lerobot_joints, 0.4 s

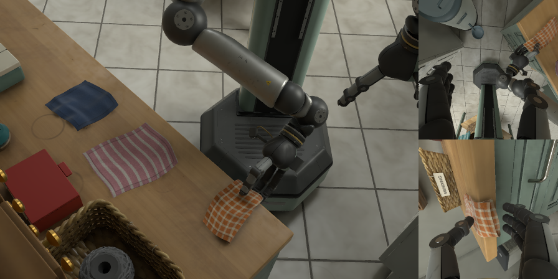R joints 48 21 -89 84 -24 -100 -39, 597 -169 790, 65 -59 -48, -34 34 -88, 53, tips 0 -36 145, 23 35 147, 0 35 147, -23 35 147. L joints 123 11 -119 89 -69 33 -104, 558 53 1080, 0 0 -100, 0 -100 0, 126, tips 0 76 145, 23 -74 147, 0 -74 147, -23 -74 147. Torso joints 757. Camera 1133 -310 1740, -58 4 -81, 0 100 5
{"right_j1.pos": 48.4, "right_j2.pos": 20.9, "right_j3.pos": -89.3, "right_j4.pos": 84.0, "right_j5.pos": -24.5, "right_j6.pos": -100.4, "right_j7.pos": -38.7, "right_grip.pos": 42, "right_thumb_x.pos": 0.0, "right_thumb_y.pos": -36.2, "right_thumb_z.pos": 144.9, "right_index_x.pos": 23.0, "right_index_y.pos": 34.6, "right_index_z.pos": 146.6, "right_middle_x.pos": 0.0, "right_middle_y.pos": 34.6, "right_middle_z.pos": 146.8, "right_ring_x.pos": -23.0, "right_ring_y.pos": 34.9, "right_ring_z.pos": 146.6, "left_j1.pos": 123.1, "left_j2.pos": 11.2, "left_j3.pos": -118.8, "left_j4.pos": 88.9, "left_j5.pos": -69.1, "left_j6.pos": 32.7, "left_j7.pos": -104.5, "left_grip.pos": 100, "left_thumb_x.pos": 0.0, "left_thumb_y.pos": 75.7, "left_thumb_z.pos": 144.9, "left_index_x.pos": 23.0, "left_index_y.pos": -74.0, "left_index_z.pos": 146.6, "left_middle_x.pos": 0.0, "left_middle_y.pos": -74.0, "left_middle_z.pos": 146.6, "left_ring_x.pos": -23.0, "left_ring_y.pos": -74.0, "left_ring_z.pos": 146.6, "t1.pos": 756.6}

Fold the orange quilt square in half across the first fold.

{"right_j1.pos": 48.7, "right_j2.pos": 21.7, "right_j3.pos": -88.6, "right_j4.pos": 84.5, "right_j5.pos": -24.9, "right_j6.pos": -99.9, "right_j7.pos": -39.2, "right_grip.pos": 37, "right_thumb_x.pos": 0.0, "right_thumb_y.pos": -31.9, "right_thumb_z.pos": 144.9, "right_index_x.pos": 23.0, "right_index_y.pos": 31.5, "right_index_z.pos": 146.6, "right_middle_x.pos": 0.0, "right_middle_y.pos": 31.5, "right_middle_z.pos": 146.8, "right_ring_x.pos": -23.0, "right_ring_y.pos": 31.8, "right_ring_z.pos": 146.6, "left_j1.pos": 123.1, "left_j2.pos": 11.2, "left_j3.pos": -118.8, "left_j4.pos": 88.9, "left_j5.pos": -69.1, "left_j6.pos": 32.7, "left_j7.pos": -104.5, "left_grip.pos": 100, "left_thumb_x.pos": 0.0, "left_thumb_y.pos": 75.7, "left_thumb_z.pos": 144.9, "left_index_x.pos": 23.0, "left_index_y.pos": -74.0, "left_index_z.pos": 146.6, "left_middle_x.pos": 0.0, "left_middle_y.pos": -74.0, "left_middle_z.pos": 146.6, "left_ring_x.pos": -23.0, "left_ring_y.pos": -74.0, "left_ring_z.pos": 146.6, "t1.pos": 756.6}
